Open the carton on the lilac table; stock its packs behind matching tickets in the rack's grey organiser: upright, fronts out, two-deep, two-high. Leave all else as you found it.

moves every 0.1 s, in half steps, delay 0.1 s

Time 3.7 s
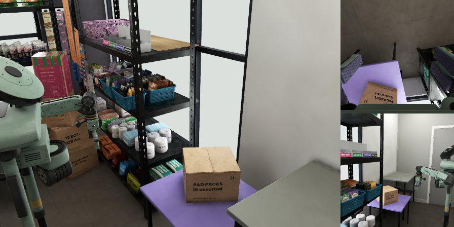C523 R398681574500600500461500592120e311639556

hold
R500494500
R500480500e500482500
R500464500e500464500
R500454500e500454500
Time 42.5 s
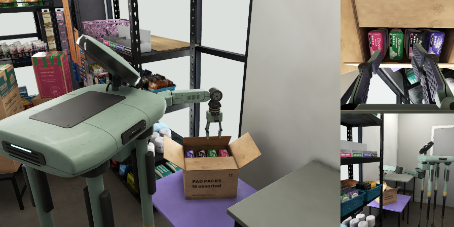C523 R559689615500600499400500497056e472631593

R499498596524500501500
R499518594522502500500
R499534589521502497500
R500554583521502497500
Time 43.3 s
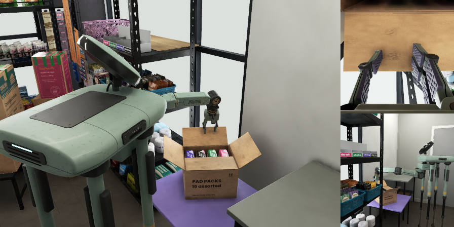C523 R558703649499595530400499498056e477637594

R500554527514500498500
R501542516
hold
R499482493
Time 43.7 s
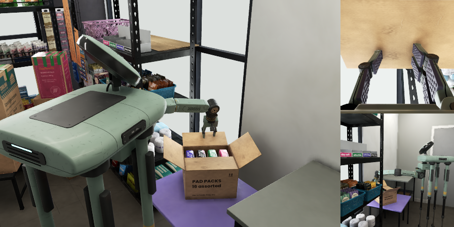C523 R558712653499593536400500497056e477641594

R502446479
R501416467
R499410457497500501500
R502436434488500501500
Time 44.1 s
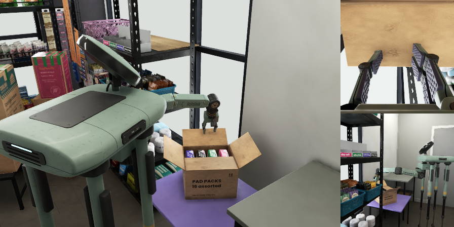C523 R558699648500593537400500498056e475635594

R504472408479500501500
R502504394473500500500
R503520392469500500500
R503532392469500500500
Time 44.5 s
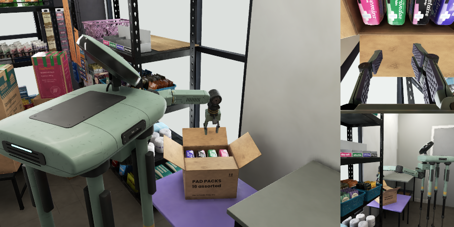C523 R559695626500598519400500498056e471630593

R503538396469498500500
R501552413473498500500
R502562438482500500500
R499566466489500499500
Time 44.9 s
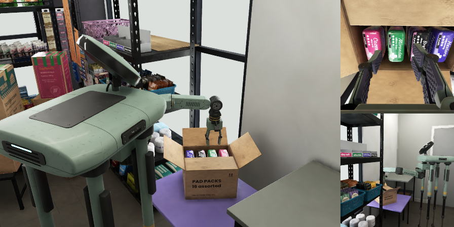C523 R559704609500600503400500497056e470634594

R501554485
R500530496497500501500
R501512498
hold
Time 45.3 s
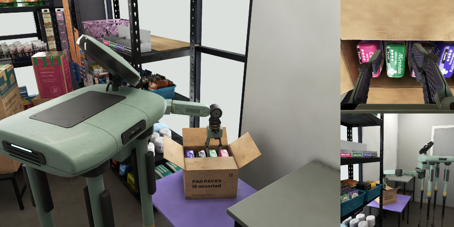C523 R559713606500600500400500497056e470640596

hold
hold
hold
R500498500
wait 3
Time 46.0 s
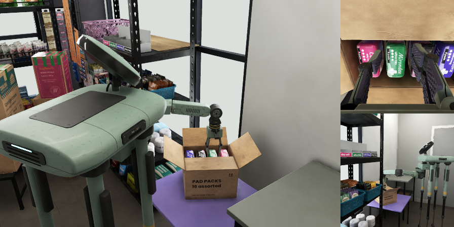C523 R559713606500600500400500497056e470640596

R502518505
R503534508
R503534504
R500522496
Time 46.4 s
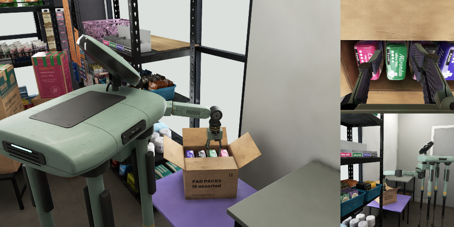C523 R560718607500600499400500497056e471643596

R500504491
R499490488498502499500
R500480491496502500500
R500476491491500500500
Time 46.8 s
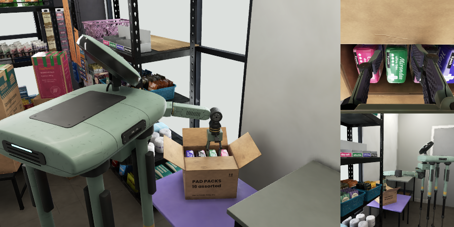C523 R560718605500600499400500498056e471643596

R501478494489500499500
R500482496487500500500
R501484494484500501500
R501486494483498498500
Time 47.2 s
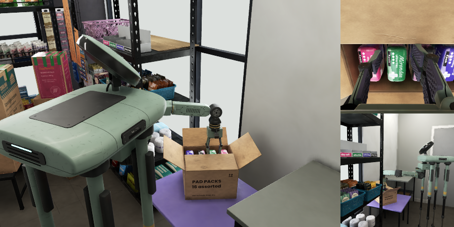C523 R560713604500600491400500498056e471643596

R499484493483500498500
R500484491482500500500
R500484491482500500500
R501484489482500500500
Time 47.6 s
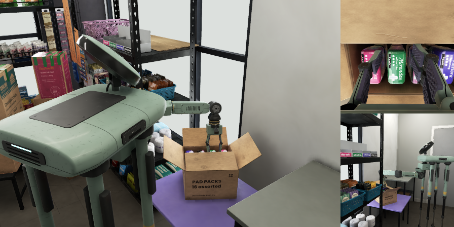C523 R560709603501597477400500498056e472645596

R502476483482500500500
R501468476484498501500
R500460464489498499500
R502456452496500500500
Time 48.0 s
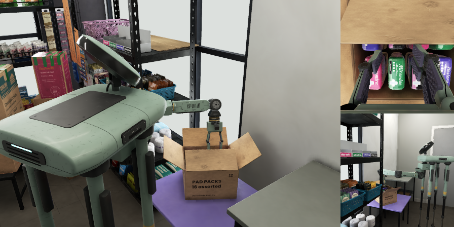C523 R560704599501594467400500497056e472646596

R502460438e490470497
R502466429
R500476420
R502488416500500500500
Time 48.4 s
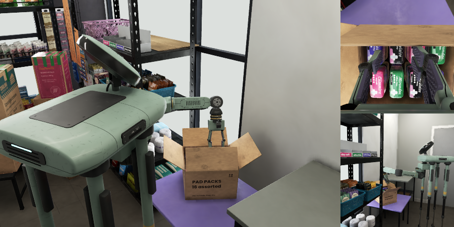C523 R560696585501594466400500498056e470640596

R503500414509500500500
R501510418518500500500
R502518420525500499500
R503526428529500501500
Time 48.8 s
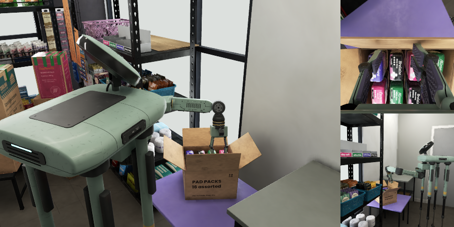C523 R561697566501597478400500497056e471634594

R501538431530500502500
R502548438529500501500
R501556449521500499500
R501560462512500499500
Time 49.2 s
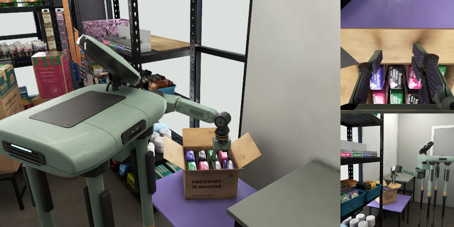C523 R561707552500600498400500497056e481629591

R500552478
R500536487
R500504496
R500470500
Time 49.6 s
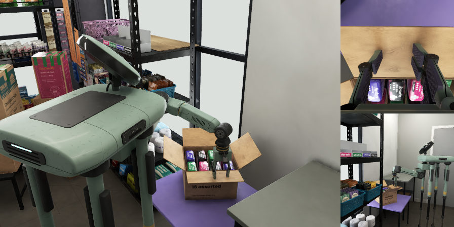C523 R561715549500600500400500497056e484631591

R499436502
R500416500e488470494
R502422501e489490499
R499444502e493498501
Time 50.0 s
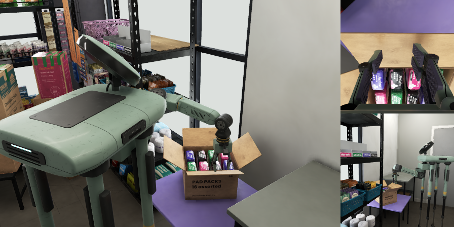C523 R561701549501600500400501498056e482626590

R499470502e498498499
R500490500
hold
hold
R492500529
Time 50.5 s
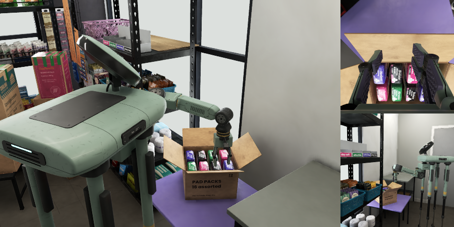C523 R561695549500600500400500497056e480626590

R483500561
R476502587497500501500
R473502598
R470502608497500501500
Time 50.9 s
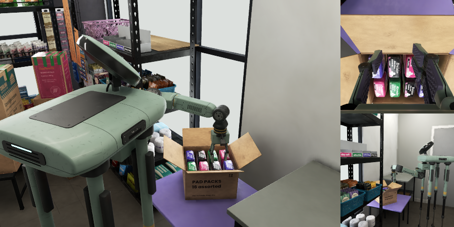C523 R558695563500600498400500497056e470628593

R469500610498500499500
R471502606498500499500
R471502606
R469502610499500502500
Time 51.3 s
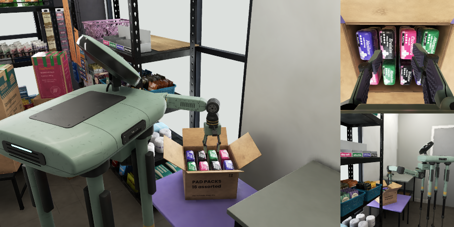C523 R551695586500600496400500498056e460632595

R469502610
R472510604498500499500
R474524596
R483558561
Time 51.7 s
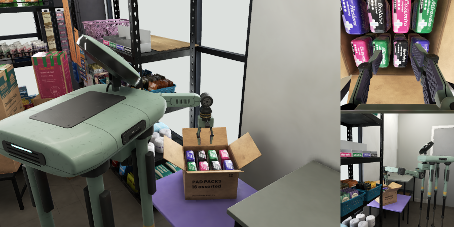C523 R545696606500600495400500498056e456635595

R492586529
R499582506
R502562501
R501530498500500500500
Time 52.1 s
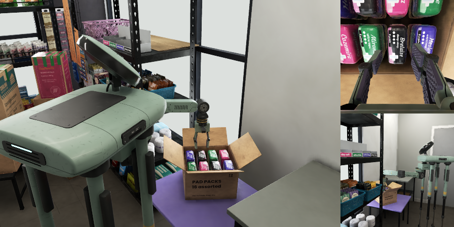C523 R543713615500600494400500498056e455644597

R501510498
hold
hold
R499518497
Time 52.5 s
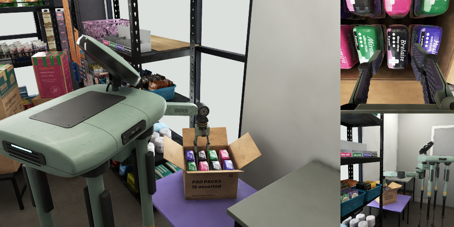C523 R543715615500600494400500498056e455645597

R499536497500498500500
R500542500
R500534500
R498534499
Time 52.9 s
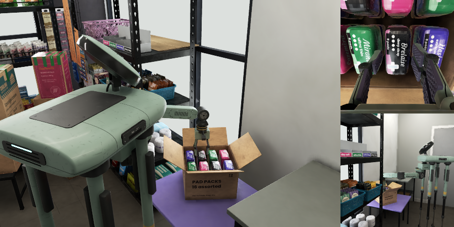C523 R543722615500600494400500497056e456648597

R500532500
R502532501
R500530500
R500520500
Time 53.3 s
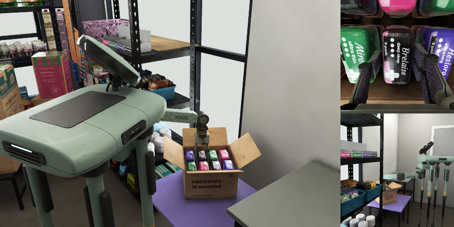C523 R543729614500600494400500497056e456652597

hold
hold
hold
R500498500500500500488
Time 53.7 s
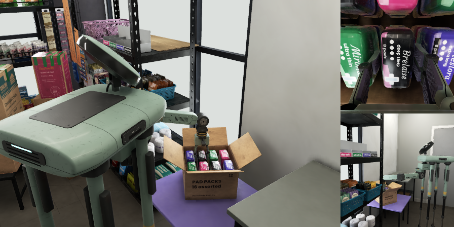C523 R543730614500600494400500497056e456653597

hold
R500500500
hold
hold
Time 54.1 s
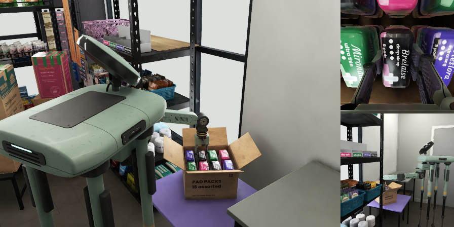C523 R543730614500600494400500497045e456653597

hold
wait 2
R500486500
R500462500
R500434500
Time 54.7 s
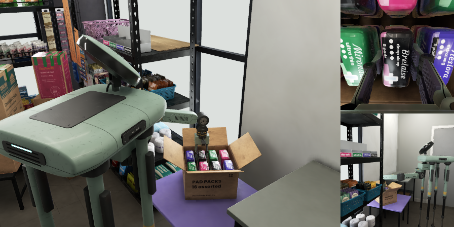C523 R543728615500600494400500497045e456652597

R500416500
R500402500
R500394500
R498390499
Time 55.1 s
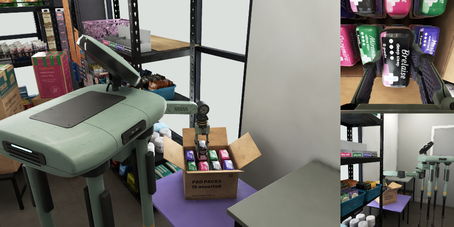C523 R543710614500600495400500497045e455644597

R500388500
R506398488500492500500
R517422466500480500500
R526452448500472500500
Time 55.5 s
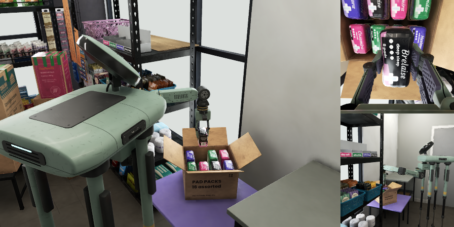C523 R544687613501600495400501493045e455633595

R530478441499466502500
R532492438499462502500
R532498438500462500500
R533498436498462499500
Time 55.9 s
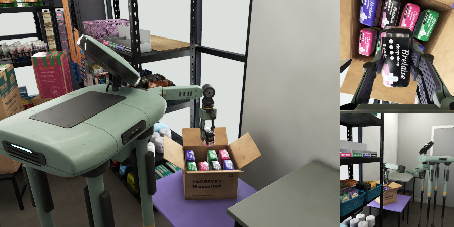C523 R551683598502600495407500464045e460626593

R533496436498462499500
R533496438500462500500e527502500
R533496434500462500500e531506500
R533498436500462500500e531498496
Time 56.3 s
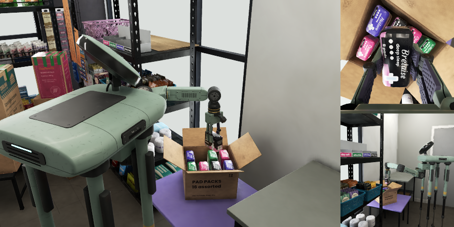C523 R557682586503600496418500443045e464624592

R532496438500462500500e535504498
R532496438498462499500e536512500
R532498438498462499500e538502495
R533498436500462500500e539490489
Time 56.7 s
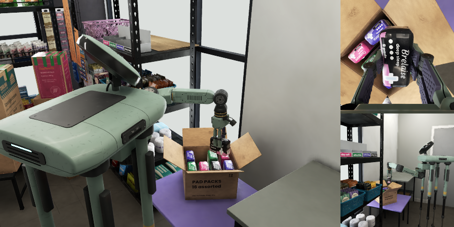C523 R565682571504600497440500420045e474625591

R533496436500462500500e546500490
R533496436500462500500e547510492
R532496438500462500500e547502488
R532496438500462500500
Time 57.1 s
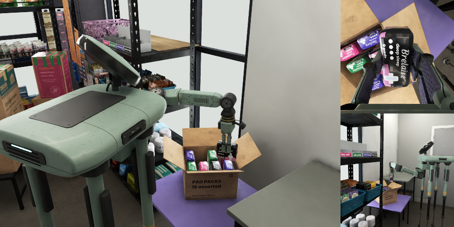C523 R571681559505600498462500408045e481625589

R532496438498462499500
R532496438499462497500e552506481
R533496436500462500500e555512481
R533496436500462500500e556502474
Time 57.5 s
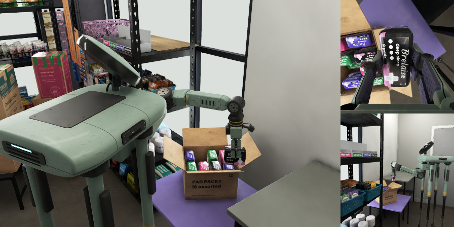C523 R579680544505600500492500400045e495625584

R532496438500462500500e549486469
R532496438500462500500e549494469
R533496436500462500500e556512470
R532498438501462498500e555510467
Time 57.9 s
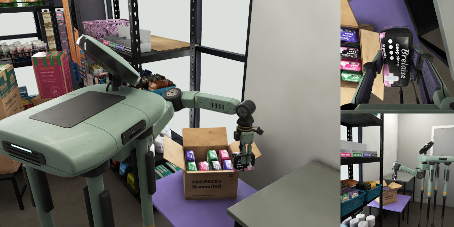C523 R585679532505600501517500401045e503623579

R532498438499462497500
R533496436498462499500
R532496438500462500500
R533496436500462500500
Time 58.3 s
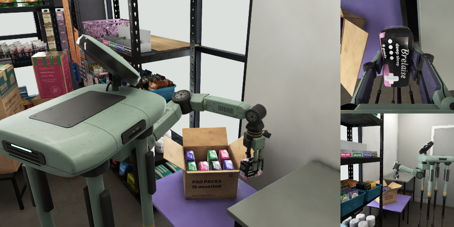C523 R592679518505600502544500410045e514623571

R532498438500462500500
R532498438500462500500
R533500436501464498500
R531500435499464497500
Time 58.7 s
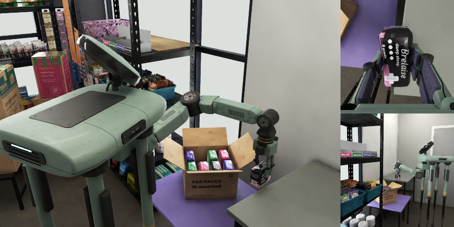C523 R599678505503600504568501426045e524621560

R530500437498462499500
R532498438500462500500
R532498438501462498500
R526510448501470498500
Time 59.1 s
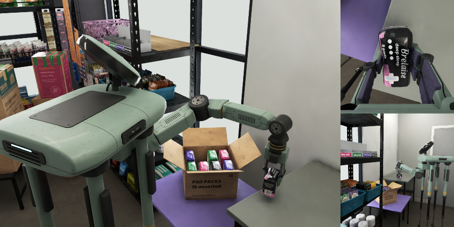C523 R605678491502600505585501448045e533621546

R517528466498480499500
R508540484498490499500
R503536495
R500522500
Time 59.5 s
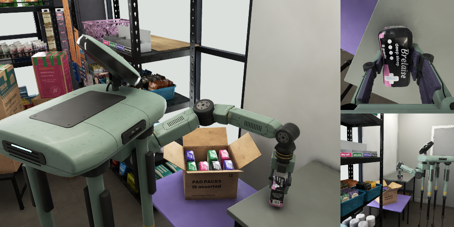C523 R609685485502600505591500460045e537624539

hold
R500502500
hold
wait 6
R500500500502500501511
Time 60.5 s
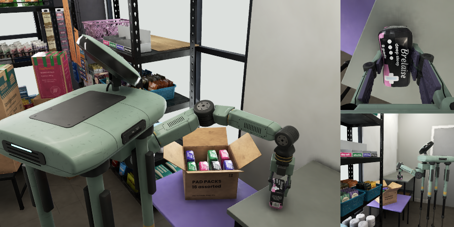C523 R609686485502600505591500459045e537625540

hold
hold
hold
hold
